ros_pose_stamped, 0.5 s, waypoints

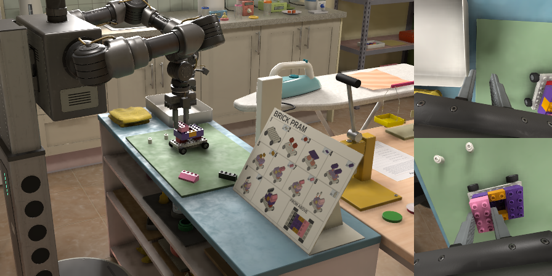R 461 -44 113, 0 0 -100, 100 2 0, 30. L 592 146 112, 0 0 -100, -25 -97 0, 27. Base. Camera -427 -1751 842, 47 80 -38, 86 -51 0
right_pose: {position: {x: 0.4610, y: -0.0443, z: 0.1134}, orientation: {x: -0.699, y: -0.715, z: 0.001, w: 0.001}}
right_gripper: {position: 0.0302}
left_pose: {position: {x: 0.5916, y: 0.1458, z: 0.1121}, orientation: {x: 0.992, y: -0.125, z: -0.002, w: 0.001}}
left_gripper: {position: 0.0272}
base: {forward: 0.0000, left: 0.0000, turn_left: 0.000}

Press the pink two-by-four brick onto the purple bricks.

right_pose: {position: {x: 0.4615, y: -0.0446, z: 0.1105}, orientation: {x: -0.698, y: -0.716, z: 0.001, w: 0.001}}
right_gripper: {position: 0.0182}
left_pose: {position: {x: 0.5917, y: 0.1457, z: 0.1119}, orientation: {x: 0.992, y: -0.125, z: -0.002, w: 0.001}}
